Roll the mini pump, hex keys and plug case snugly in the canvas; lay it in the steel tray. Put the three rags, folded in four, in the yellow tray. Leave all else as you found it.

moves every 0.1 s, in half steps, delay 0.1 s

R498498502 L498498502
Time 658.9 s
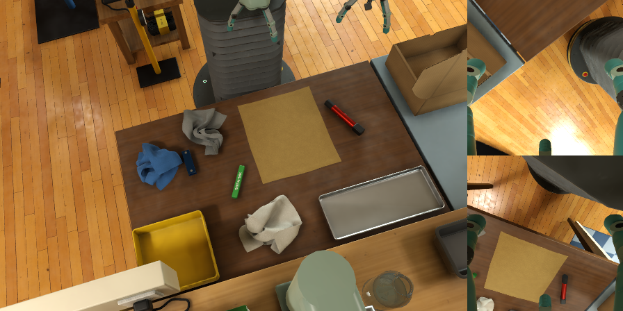C565 R499730466500600500599500516142t500418647i571541647m429541647e432651456 L583735474500600500401500484142t500582647i571459647m429459647e605653537

Re503496505
Re506484515
Re508474526
R477492492500504500500
R443484474500510500500
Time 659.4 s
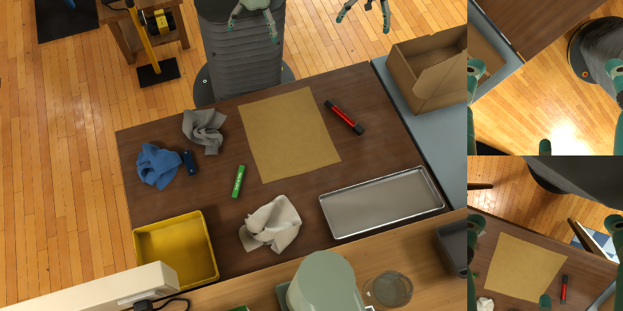C565 R499730466499600500599501516142t500418647i571541647m429541647e432649458 L583735474500600500401500484142t500582647i571459647m429459647e605653537

R408476454500516500500
R386472442500520498500 L496496501
R377470437500522500500
R377468437500524500500
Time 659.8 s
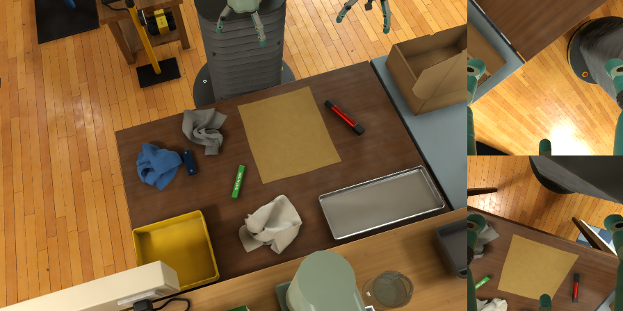C565 R488727461500600500600500510142t500418647i571541647m429541647e421648460 L583735474499600500401500484142t500582647i571459647m429459647e605653537

R376468439498524500500
R376468439500522500500
R376468439500522500500
R375468436500522502500
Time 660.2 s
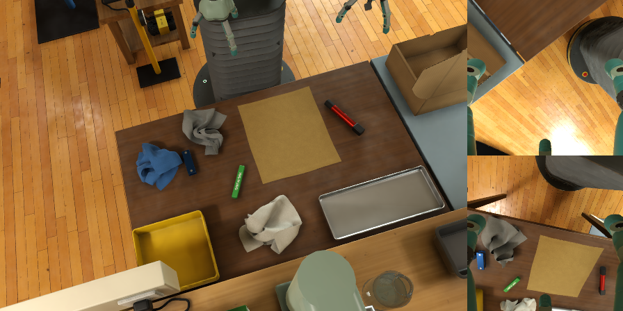C565 R470722451500600500600500497142t500418647i571541647m429541647e401650463 L583735474499600500401500484142t500582647i571459647m429459647e605654537

R375468436500524502500
R375468436500524502500
R377470437500524500500
R377468437498522500500
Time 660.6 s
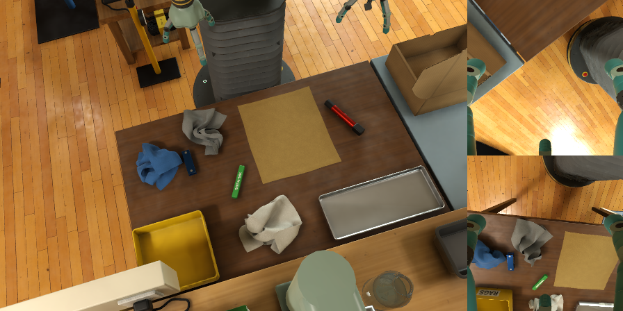C565 R451718440500600500599500485142t500418647i571541647m429541647e386654468 L583735474500600500401500484142t500582647i571459647m429459647e605654537

R377470437498522502500e446516533
R377468437498522502500e456510533
R376468439500524502500
R377468437500524502500
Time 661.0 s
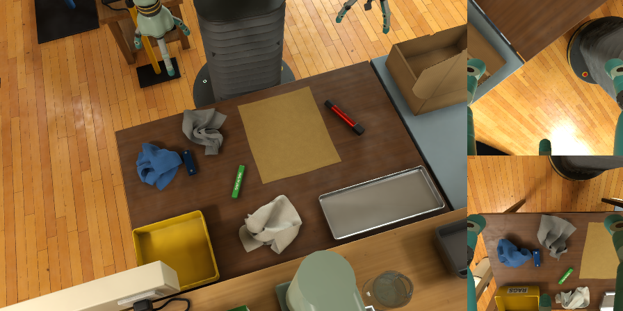C565 R432713430501600500596499473142t500418647i571541647m429541647e376657474 L582735474500600500401500484142t500582647i571459647m429459647e605654537

R375470436498524502500e477508516
R395476448498518502500e481514507
R431484466498512502500e488512500
R466492486
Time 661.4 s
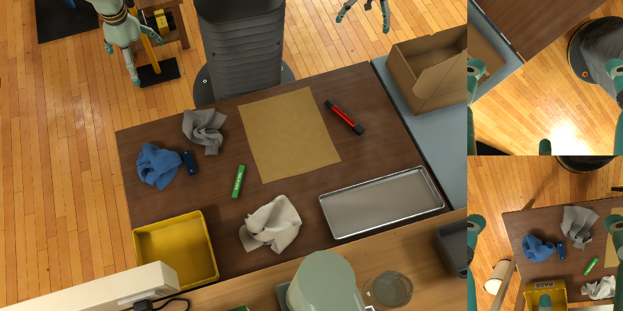C565 R413709420500600500592499462142t500418647i571541647m429541647e371659477 L582735474500600500401500484142t500582647i571459647m429459647e605653537

hold
hold
hold
hold
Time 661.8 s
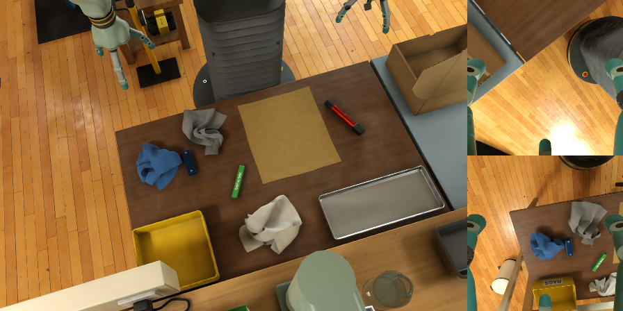C565 R409708418500600499591500459142t500418647i571541647m429541647e370660477 L582735474500600500401500484142t500582647i571459647m429459647e605653537

hold
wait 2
R499496504e497512493
hold
hold
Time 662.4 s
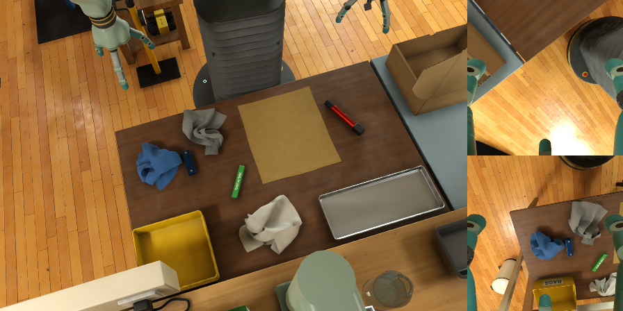C565 R409708418500600499591500459142t500418647i571541647m429541647e370660477 L582735474500600500401500484142t500582647i571459647m429459647e605653537

hold
hold
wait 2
L498498502500500502500
L494498501497500504500
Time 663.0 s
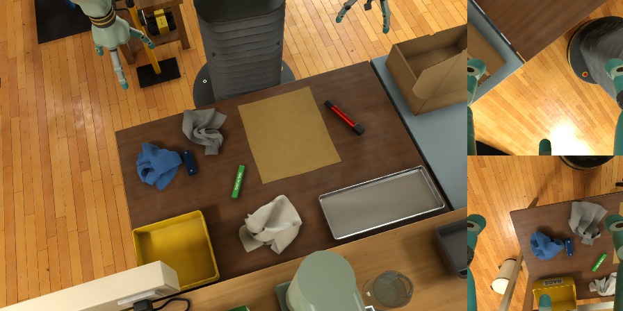C565 R409708419500600499591500459142t500418647i571541647m429541647e369662476 L582735474500600500401500484142t500582647i571459647m429459647e605654537

L489500502496498510500e504504503
L484500501494498513500e505506507
L480502501493496519500e506508511
L474502498490496523500e510512514
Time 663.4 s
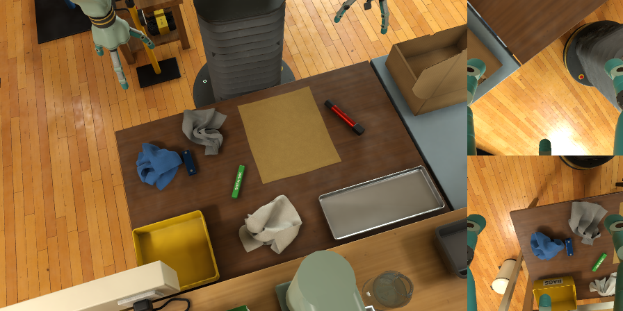C565 R409708419500600499591500459142t500418647i571541647m429541647e369661476 L581735474495600498402495483142t500582647i571459647m429459647e606654538

L468500497489494529500e513516516
L463498494486492532500e517520521
L459494489484490538500e518522523
L456490484481486541500e520526528
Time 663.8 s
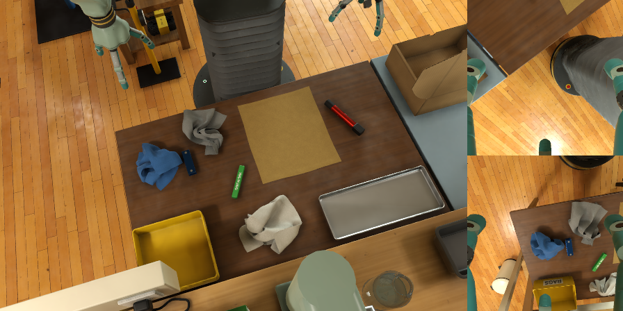C565 R409708419500600499591500459142t500418647i571541647m429541647e369661476 L575735472481598492404479481142t500582647i571459647m429459647e607656541

L453484480478484545500e521530530
L451478476476482549500e523536532
L452472470473478552500e525540533
L457464464471474554500e525544533
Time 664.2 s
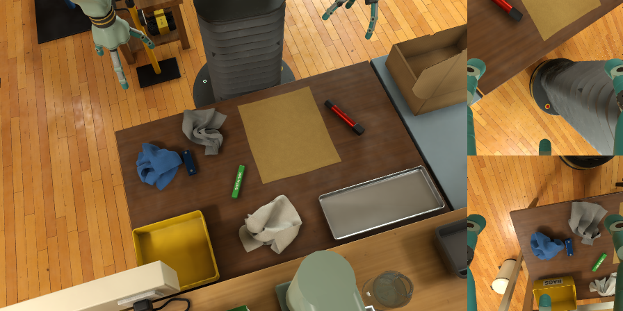C565 R409708419500600499591500459142t500418647i571541647m429541647e369662476 L567733469459589479414455477142t500582647i571459647m429459647e610660546

L462458459470470558500e527548533
L471452455470466560500e527554531
L480446448470462560500e528558529
L493444444471456562500e528562527
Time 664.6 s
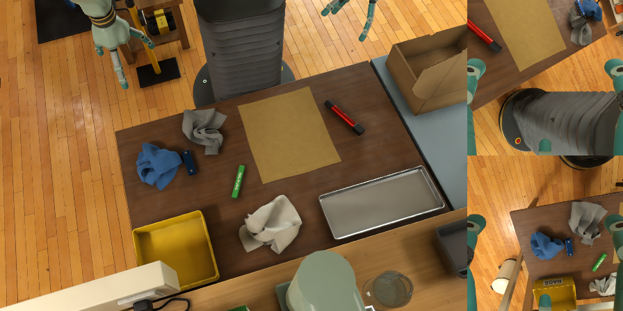C565 R409708419500600499591500459142t500418647i571541647m429541647e369661476 L561726461440568459436428474142t500582647i571459647m429459647e614667551

L508442442473452562500e528566525
L524446441477446563500e527570523
L539454440482442562500e528574517
L552468442488440561500e526576514
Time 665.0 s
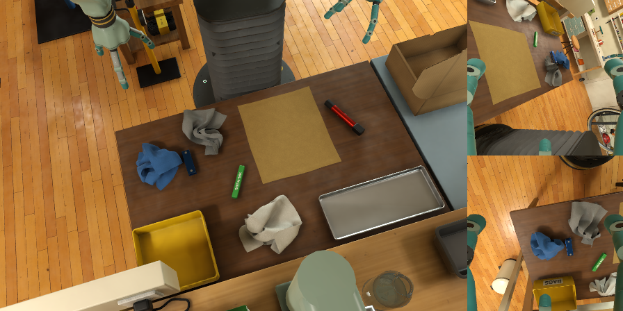C565 R409708419500600499591500459142t500418647i571541647m429541647e369661476 L562717451436540435470408473142t500582647i571459647m429459647e618677556

L562484445496438560500e525578508
L569506449505438558500
L570528455513438557500
L569552461521438554500e520578489
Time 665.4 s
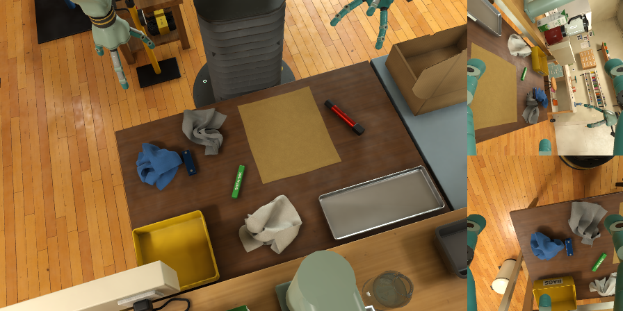C565 R409708419500600499591500459142t500418647i571541647m429541647e369661476 L572714442451520415510405471142t500582647i571459647m429459647e622688558

L560574469530442550500e519582483
L548598480539446545500e516582474
L532618491550452543500e515578470
L512632502558458542500e514576464
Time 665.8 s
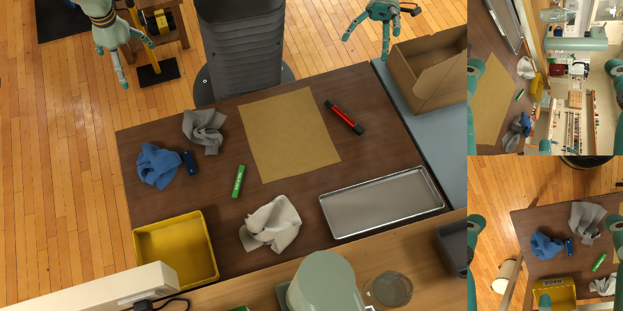C565 R409708419500600499591500459142t500418647i571541647m429541647e369662476 L582726436473524407544417466142t500582647i571459647m429459647e625700556

L495634507563464547500
L477626506567464560500
L462608498567460574500e506582426
L450582485567456586500e501568409
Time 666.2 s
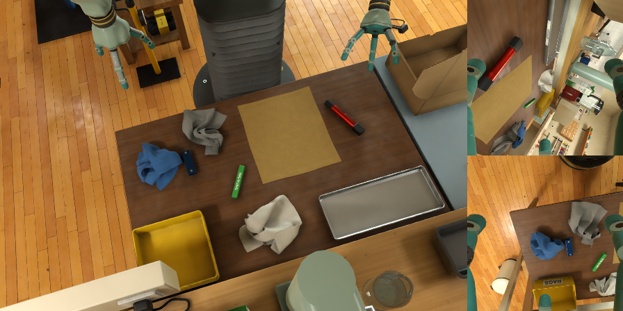C565 R409708419500600499591500459142t500418647i571541647m429541647e369662476 L582746436481548414571446455142t500582647i571459647m429459647e627711550

L439554476564452588500e498554400
L428534472565452586500e493536387
L419520472564454578500e489524385
L415508478565458570500e483508382
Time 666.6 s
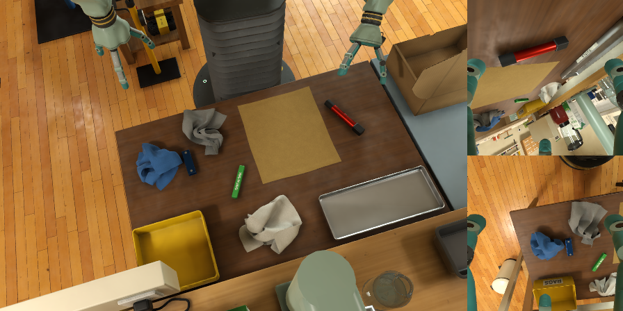C565 R409708419499600499591500459142t500418647i571541647m429541647e369661476 L573757433475565429594501467142t500582647i571459647m429459647e626721536

L413498485565460560500e479496383
L414492494565464547500e475482384
L416488502563468535500e470474388
L424486507561472522500e469460393
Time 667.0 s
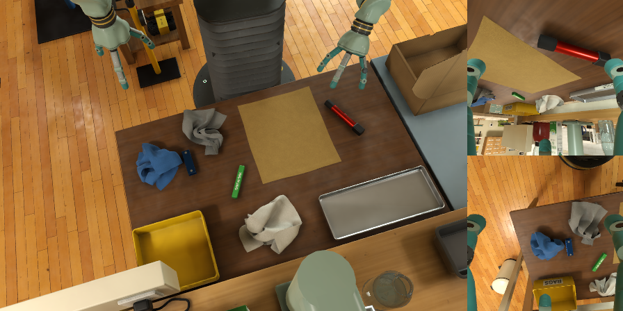C565 R409708419500600499591500459142t500418647i571541647m429541647e369662476 L560758431465578447592538494142t500582647i571459647m429459647e624721519

L431484513557474510500e466452399
Re503502492 L442484517555476501500e461444404
L452482520550478492500e458436412
L462480522545480487500
